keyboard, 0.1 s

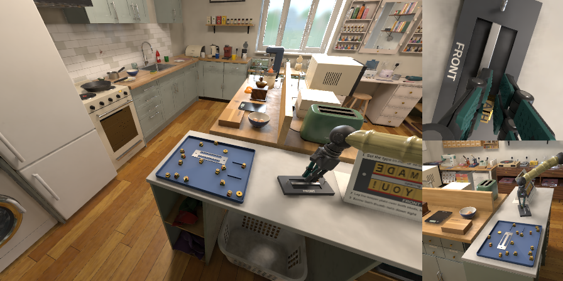R 458 579 514, -19 98 1, 0 -1 100, 13. Base. Camera 1507, 0 59 81, 100 0 0

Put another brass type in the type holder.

> z10
